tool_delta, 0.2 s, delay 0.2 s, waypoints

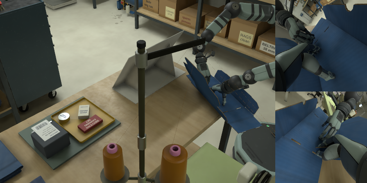R 363 954 1301, 7 100 1, 16 0 -99, 0, tips 11 35 103, 18 45 105, 4 48 104, -10 51 102. L 407 975 1187, -4 100 1, 46 3 -89, 81, tips 13 9 102, 18 -88 104, 3 -88 105, -10 -88 102. Base. Camera 1808, -1 61 79, 100 1 0

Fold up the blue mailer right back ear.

R507499521501501497500t508515494i499489495m499496499r499500500 L505508522495503499489t502496500i500500500m500519502r500500500 B500500500
